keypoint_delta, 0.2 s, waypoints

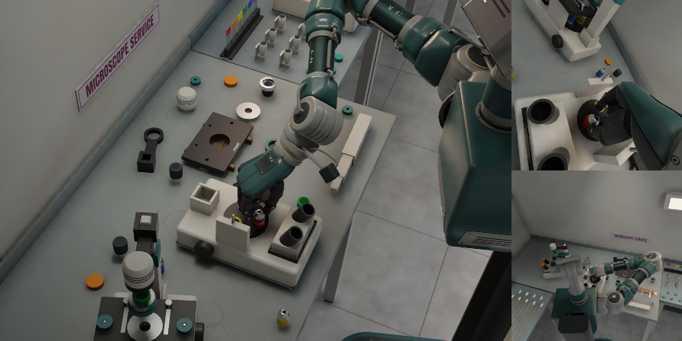R 59 1092 896, 0 100 -1, -93 -1 -37, 7, tips 12 31 124, 18 62 125, 6 45 69, -10 42 62, -22 40 56. Base. Camera 1186, 4 73 68, 100 -5 0

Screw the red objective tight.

R500500500495500497508500502t506510496i499492496m500500500r500500500l500500500 B500500500
